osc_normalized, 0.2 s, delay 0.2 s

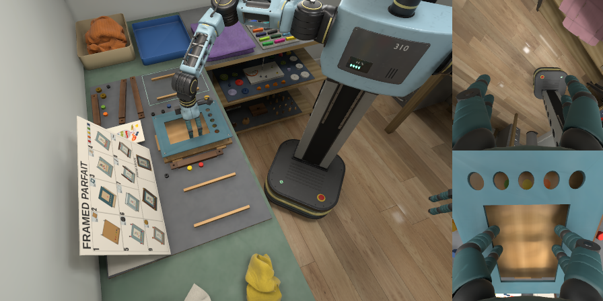R 368 -533 842, 0 -1 -100, 71 71 0, 84, tips 19 -51 132, 19 50 132, -19 50 132, -19 -51 132. L 447 310 1020, 0 0 -100, 0 -100 0, 112, tips 19 66 131, 19 -66 131, -19 -66 131, -19 66 131. Base. Camera 880 -138 1636, -49 -23 -84, -42 91 -1

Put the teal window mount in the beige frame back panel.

[0.001, -0.003, -0.049, 0.000, 0.000, 0.000, -0.99, 0.000, 0.000, 0.000, 0.000, 0.000, 0.000, 0.000, 0.000, 0.000, 0.000, -0.006, -0.006, 0.000, 0.000, 0.000, 0.000, 0.000, 0.000, -1.00, 0.000, 0.000, 0.000, 0.000, 0.000, 0.000, 0.000, 0.000, 0.000, 0.000, 0.000, 0.000, 0.000, 0.000, 0.000]
